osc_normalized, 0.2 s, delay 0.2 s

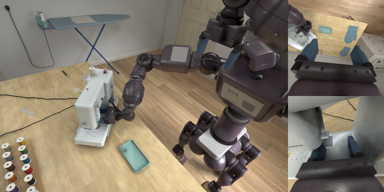R 784 -463 89, 73 -65 -21, -67 -75 1, 63. L 525 -72 579, 0 0 -100, 0 100 0, 94. Camera 997 145 786, -51 -57 -65, -79 60 9

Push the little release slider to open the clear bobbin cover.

[0.001, 0.000, -0.009, 0.000, 0.000, 0.000, -0.34, 0.000, 0.000, 0.000, 0.000, 0.000, 0.000, -1.00]
